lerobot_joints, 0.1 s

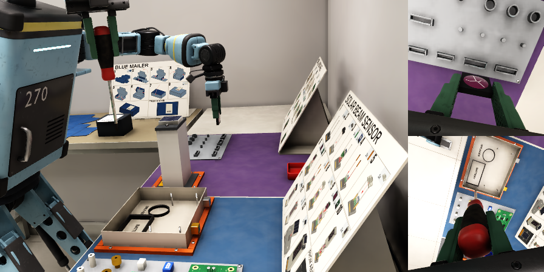R joints 138 49 -86 114 -64 106 -52, 390 -222 395, 2 -3 -100, 86 51 0, 29. L joints 105 65 -95 96 86 -81 32, 484 413 119, 0 1 -100, 0 100 1, 43. Torso joints 459. Base. Camera 723 -927 428, -21 94 -28, 98 19 -9
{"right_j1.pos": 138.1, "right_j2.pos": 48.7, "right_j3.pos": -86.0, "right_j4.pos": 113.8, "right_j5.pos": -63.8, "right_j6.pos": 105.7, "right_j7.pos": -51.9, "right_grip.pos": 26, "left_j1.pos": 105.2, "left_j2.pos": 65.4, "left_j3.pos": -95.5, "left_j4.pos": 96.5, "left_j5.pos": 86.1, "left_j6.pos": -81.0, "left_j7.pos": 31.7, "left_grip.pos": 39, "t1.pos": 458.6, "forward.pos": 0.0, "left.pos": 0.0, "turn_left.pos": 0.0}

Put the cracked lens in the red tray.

{"right_j1.pos": 138.1, "right_j2.pos": 48.7, "right_j3.pos": -86.0, "right_j4.pos": 113.8, "right_j5.pos": -63.8, "right_j6.pos": 105.7, "right_j7.pos": -51.9, "right_grip.pos": 0, "left_j1.pos": 105.5, "left_j2.pos": 65.5, "left_j3.pos": -95.2, "left_j4.pos": 96.7, "left_j5.pos": 86.4, "left_j6.pos": -81.6, "left_j7.pos": 31.7, "left_grip.pos": 35, "t1.pos": 458.6, "forward.pos": 0.0, "left.pos": 0.0, "turn_left.pos": 0.0}
